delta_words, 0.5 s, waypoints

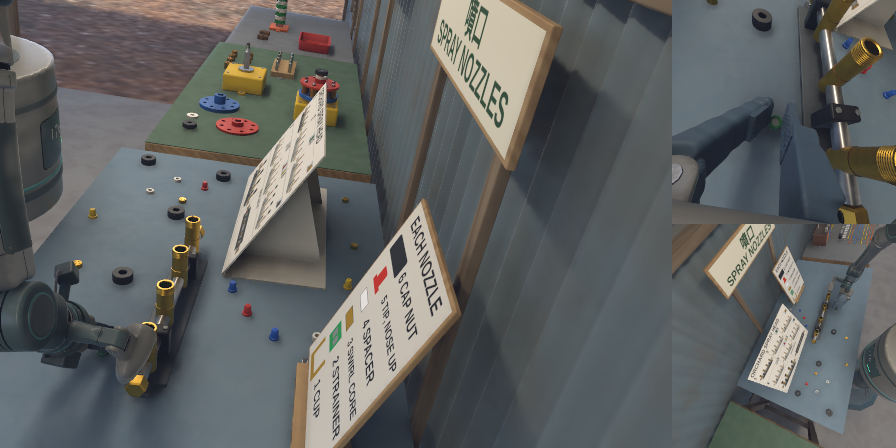R -232 613 667, 19 69 70, 98 -7 -19, 15. Base. Camera 1460, 8 48 87, 99 -16 0

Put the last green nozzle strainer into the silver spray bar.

R right 35 up 90 near 12 cw 2 tipright 1 close 5 B500500500
